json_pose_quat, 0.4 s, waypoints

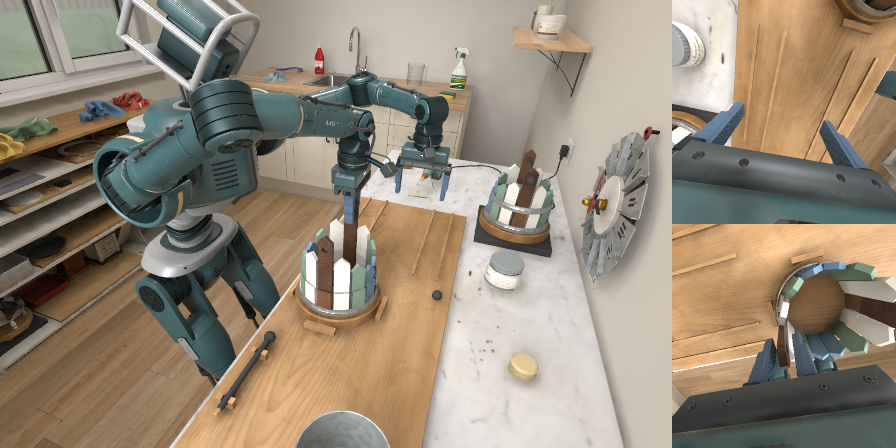R 406 9 1064, 1 0 -100, 0 -100 0, 23. L 526 203 1056, 0 0 -100, -100 0 0, 104. Base. Camera 637 -705 1501, -30 80 -53, 93 36 2
{"right": {"position": [0.406, 0.009, 1.064], "rotation": [0.001, -1.000, 0.001, -0.003], "gripper": 0.023}, "left": {"position": [0.526, 0.203, 1.056], "rotation": [0.000, 0.708, -0.706, 0.001], "gripper": 0.104}, "base": [0.000, 0.000, 0.000]}

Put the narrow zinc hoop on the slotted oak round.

{"right": {"position": [0.418, -0.024, 1.139], "rotation": [-0.006, -0.999, -0.038, -0.012], "gripper": 0.024}, "left": {"position": [0.525, 0.203, 1.057]}}
